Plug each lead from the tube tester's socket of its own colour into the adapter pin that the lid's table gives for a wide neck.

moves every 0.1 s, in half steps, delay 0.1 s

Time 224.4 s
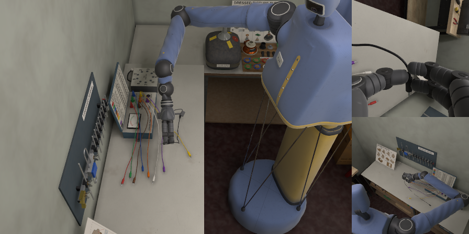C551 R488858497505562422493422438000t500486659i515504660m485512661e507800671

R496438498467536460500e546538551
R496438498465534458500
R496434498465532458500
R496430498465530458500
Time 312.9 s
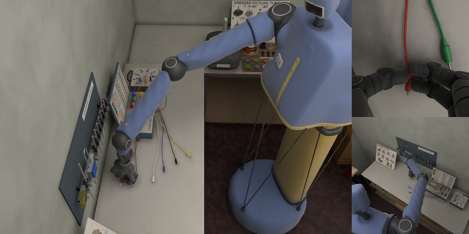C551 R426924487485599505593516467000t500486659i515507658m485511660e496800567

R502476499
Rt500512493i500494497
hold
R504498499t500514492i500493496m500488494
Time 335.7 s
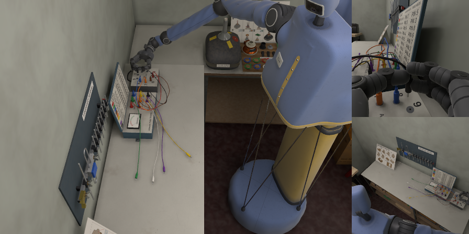C551 R433895664462504408408501538000t500488658i515503660m485511660e568819721

R502506499t500517489i500487492m500485492
Rt500514491i500489493m500487493
Rt500511494i500492495m500490495
R503498498t500510495i500493496m500491496
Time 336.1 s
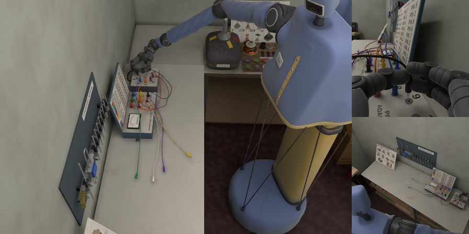C551 R433899665462504408408501539000t500487659i515503660m485511660e567821719

Rt500510494
hold
hold
hold
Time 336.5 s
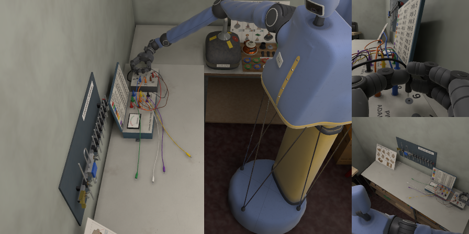C551 R433899664461505408408501539000t500487659i515503660m485511661e567821719

R502498499
R502502499501500502500
R500506497504500502500
R500506497
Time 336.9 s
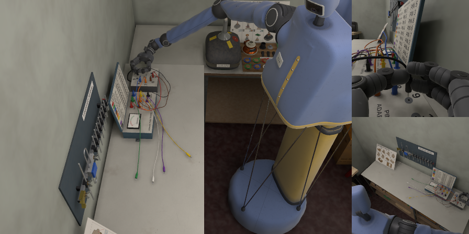C551 R433899665461505408408500539000t500487659i515503660m485511661e566821719

R500506497503500500500
R501506494503500500500
R500506493
R499504491
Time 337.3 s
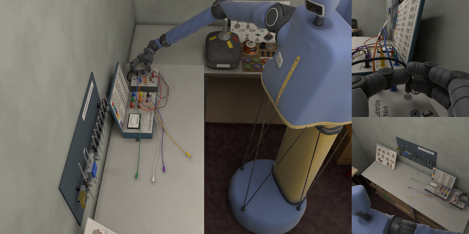C551 R432902664462506408408499538000t500487659i515503660m485511661e565821718

R500504493
R502504499
R503504500
R503504500
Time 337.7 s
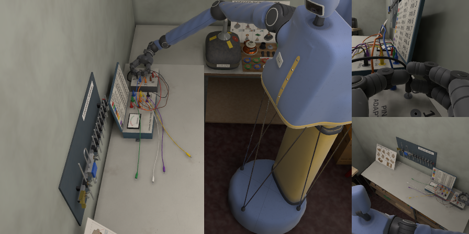C551 R432904663462507408408499538000t500487659i515503660m485511661e564823717

R503506500t500512492i500491494m500489494
R503506500t500514491i500489493m500487493
R503508498t500516490i500488492m500485492
R503506498t500518488i500486491m500484491
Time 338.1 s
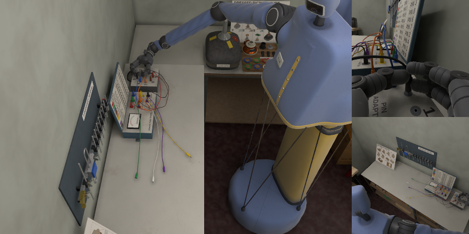C551 R432905663461507408408499539000t500487659i515503660m485511661e564824716

R504510499t500520486i500485489m500483489
R504514499t500521486i500484489m500482489
R503516498
R503520498
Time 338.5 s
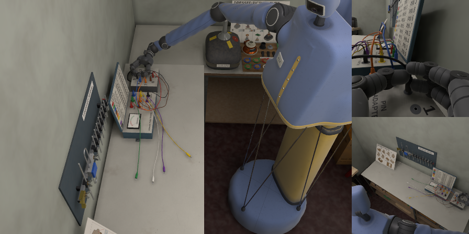C551 R432906663461506408408499539000t500487659i515503660m485511660e563824716

R503516498t500521485
R504514499
hold
hold
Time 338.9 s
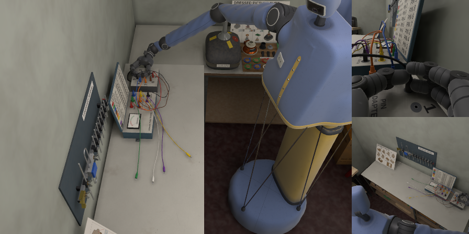C551 R432907663462507408408498538000t500487659i515503660m485511660e563825715

R502498499
hold
hold
hold
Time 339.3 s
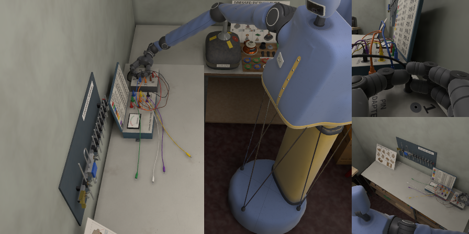C551 R431907663462507408408499539000t500487659i515502660m485510660e563825715

hold
hold
R504498499t500520486i500485489
R504496499t500513490i500494493m500490493
Rt500499497i500509498m500502498
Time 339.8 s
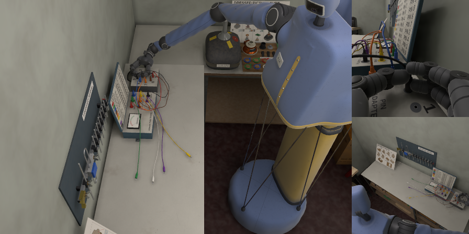C551 R431907663461507408408499539000t500487659i515503660m485511660e563825716

R506494501t500490500i500518500m500510500
R510486515t500489500i500519501m500511500
R519472526t500490501m500510501
R531442520502498506500t500496500i500505500m500504500
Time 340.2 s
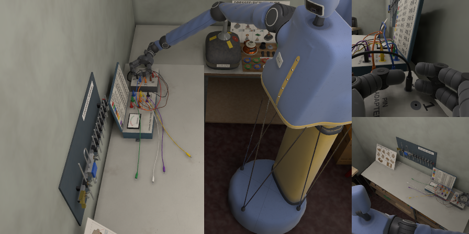C551 R432905665461507408408499539019t500478658i515519660m485520660e564824717

R543418499504496509500i500501500
R548408454508490514500t500501500i500499500
R548414412511486519500
R544430386513482525500
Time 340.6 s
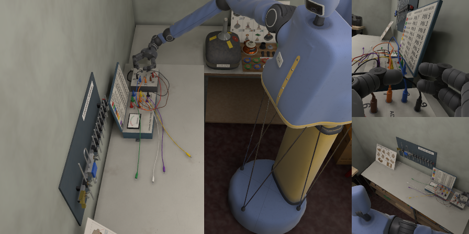C551 R441889661465508407407490534023t500476658i515522660m485522660e572812727

R539446379514478527500
R536460379515476528500
R532468382516474530500
R529474389518472532500
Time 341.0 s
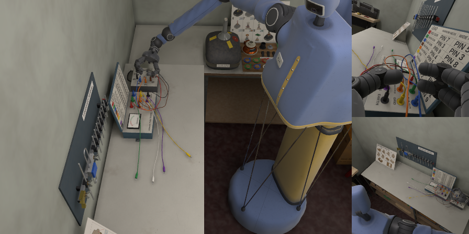C551 R449879636477512404407468518022t500477658i515522660m485522660e571800730

R526480395519470531500e461502479
R525484401519470531500e458510476
R523488405518470532500e449502473
R520488407518468532500e441494468
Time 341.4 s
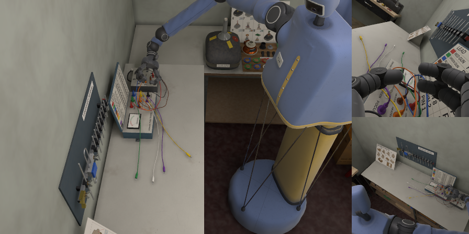C551 R455876614493521403415447495022t500477658i515522660m485522660e564798727

R518488411517468534500
R519492413517466534500
R521494412518464536500
R520494407518462539500
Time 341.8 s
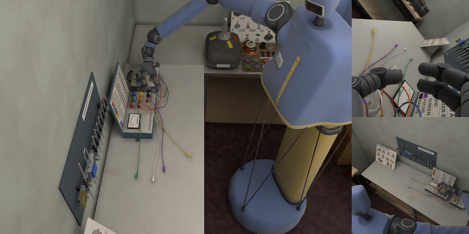C551 R459875596509533406435430470022t500477658i515522660m485522660e552797721

R521496405519458541500
R521500402518454543500e410478432
R520500400520452545500
R521502399518450546500
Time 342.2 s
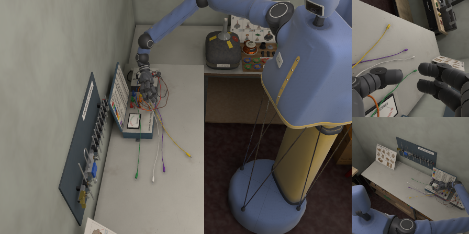C551 R463876576524549416473421446022t500477658i515522660m485522660e536794710

R524504399518450546500
R523506401518448546500
R521508402520448545500e413466398
R521510402518448543500e415462391
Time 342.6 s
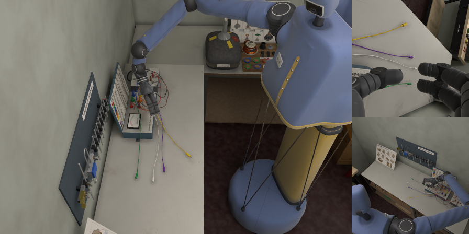C551 R467878555532568434522427435022t500477658i515522660m485522660e517789692

R524512402517448542500e423464388
R524516402517446542500e426464378
R524518402519446541500
R524522402521446539500
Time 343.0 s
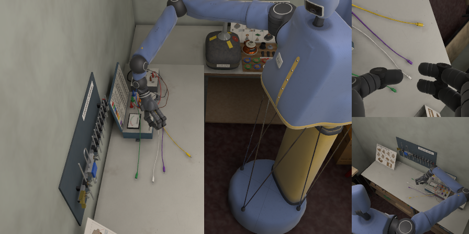C551 R472882536530585457566449445022t500477658i515522660m485522660e501781669

R525528401519446538500
R525534404521446537500
R524540407522448534500e462474336
R524548412522452531500e474480339
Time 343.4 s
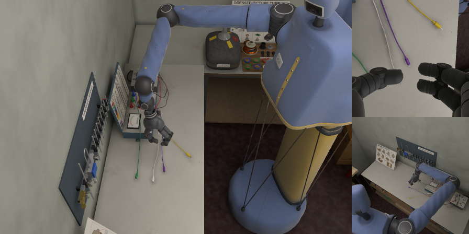C551 R476889516519596480593476473022t500477658i515522660m485522660e489775638

R522554421520456528500
R518556438517462524500
R513556459516470518500
R508546477510480510500
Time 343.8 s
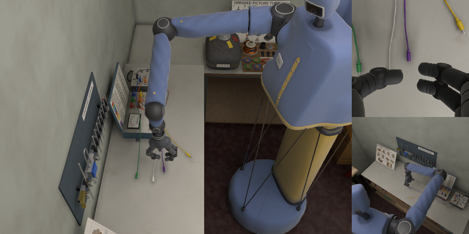C551 R479901502504600497600496502022t500477658i515522660m485522660e485773607

R506534488503492505500
R505518497501498504500
hold
hold
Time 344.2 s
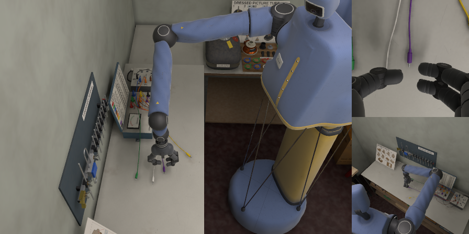C551 R479908500500600500600500509022t500477658i515522660m485522660e486776597

hold
R500506503
R500516510
R500528517
R499538520
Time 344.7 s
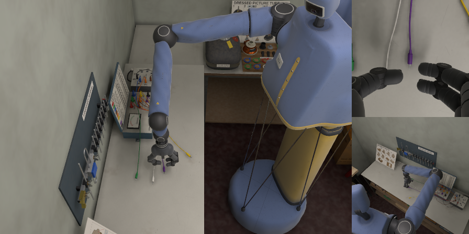C551 R479910500500600500600500508022t500477658i515522660m485522660e486777598

R499544520e503526508
R500544517e503524508
R500540510
R502538506
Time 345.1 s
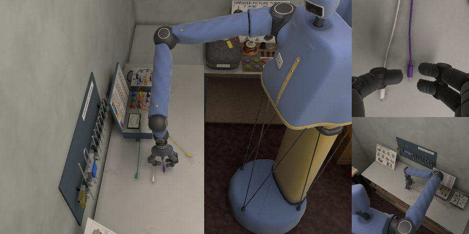C551 R478919505500600500600500508022t500477658i515522660m485522660e486781600

R501528502
R503516500
R502506499
hold
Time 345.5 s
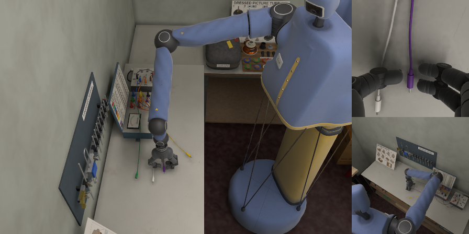C551 R478925506500600501600500508022t500477658i515522660m485522660e487786600

hold
hold
R504498499
R506500498
R504502499
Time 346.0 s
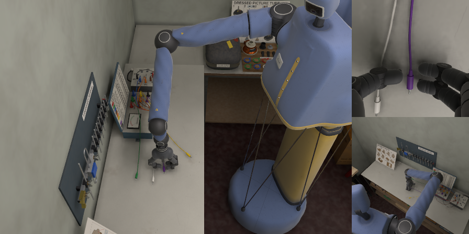C551 R478926506500600500600500508022t500477658i515522660m485522660e487786600

R504504499
R503504500
R502504499
R502504499
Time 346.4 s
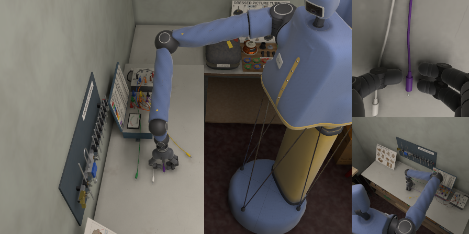C551 R479927506500600500600500508022t500477658i515522660m485522660e487787600

R503504498
R503504498
R502498499
hold
hold
